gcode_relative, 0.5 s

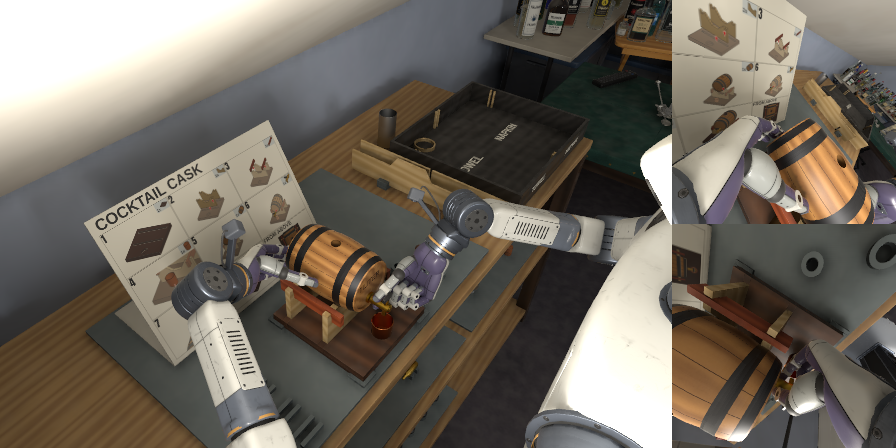R 451 -86 921, 21 96 -18, 9 -20 -98, 2, tips 16 34 124, 16 58 125, 7 45 63, -10 43 56, -22 42 51. L 593 -34 958, -53 -74 -42, -85 46 26, 96, tips 15 12 123, 21 -99 126, 4 -107 125, -13 -107 122, -28 -104 102. Camera 118 442 1653, 48 -58 -66, -77 -63 0

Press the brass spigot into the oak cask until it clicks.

T1 G91 G1 X-0.6 Y0.2 Z0.0 A0.0 B0.0 C0.0 S0.0
T2 G91 G1 X8.3 Y10.1 Z6.0
